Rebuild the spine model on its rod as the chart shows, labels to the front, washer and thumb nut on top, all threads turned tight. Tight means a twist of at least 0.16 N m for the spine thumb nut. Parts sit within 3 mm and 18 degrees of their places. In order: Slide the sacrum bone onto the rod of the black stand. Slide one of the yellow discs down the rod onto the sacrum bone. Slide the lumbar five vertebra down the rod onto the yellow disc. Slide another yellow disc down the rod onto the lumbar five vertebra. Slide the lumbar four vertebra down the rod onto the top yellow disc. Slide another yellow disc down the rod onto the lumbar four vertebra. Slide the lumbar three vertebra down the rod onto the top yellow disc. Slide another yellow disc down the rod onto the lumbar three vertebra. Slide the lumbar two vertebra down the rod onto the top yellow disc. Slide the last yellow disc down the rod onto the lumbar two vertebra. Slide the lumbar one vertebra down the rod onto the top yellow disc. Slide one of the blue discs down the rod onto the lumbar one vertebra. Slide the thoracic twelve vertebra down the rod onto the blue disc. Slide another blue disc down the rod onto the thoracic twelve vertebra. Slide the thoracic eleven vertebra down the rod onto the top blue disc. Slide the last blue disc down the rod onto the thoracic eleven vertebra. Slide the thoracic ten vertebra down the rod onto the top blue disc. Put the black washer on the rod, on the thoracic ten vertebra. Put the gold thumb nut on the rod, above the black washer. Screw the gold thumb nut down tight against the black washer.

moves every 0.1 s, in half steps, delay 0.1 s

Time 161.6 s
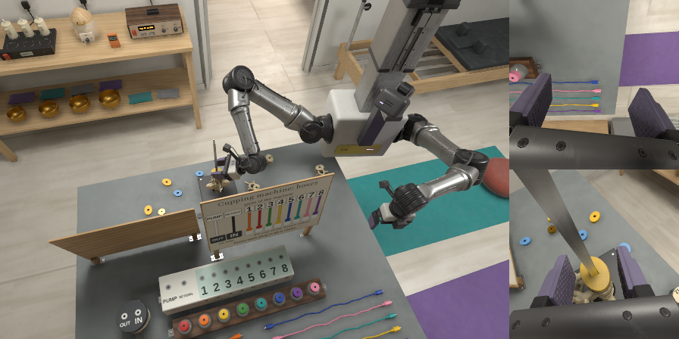C557 R478773431412546514515500599052e500713494 L629749363500600500600500506094e699718403

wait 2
R506498497
R518494498
R531486494e512476482
R542470484e522462471
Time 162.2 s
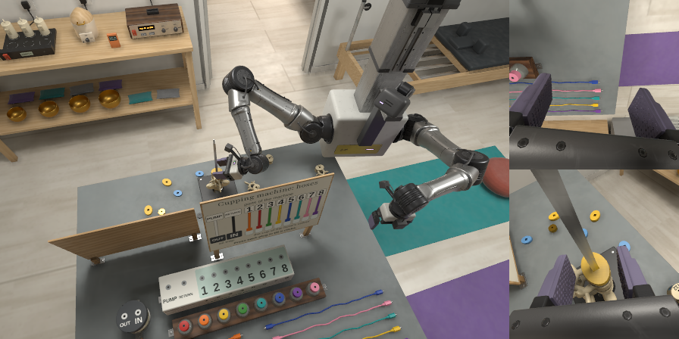C557 R481772430412546513515500599052e500713493 L629749363500600500600500506094e699718403

R547456473500494500500e527458476
R540446466500482500500
R531438463502468500500
R525428460500456500500
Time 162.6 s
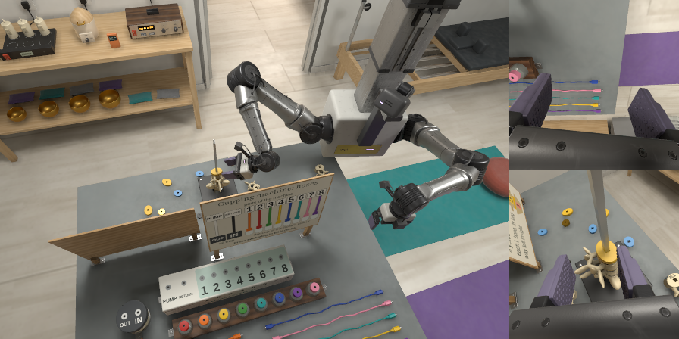C557 R490762424411545505506500600052e505705489 L629749363500600500600500506094e699718403

R521422461500450500500e501516568
R517420461500446500500e492536572
R513420460500444500500e491540568
R511422460500444500500e489542556
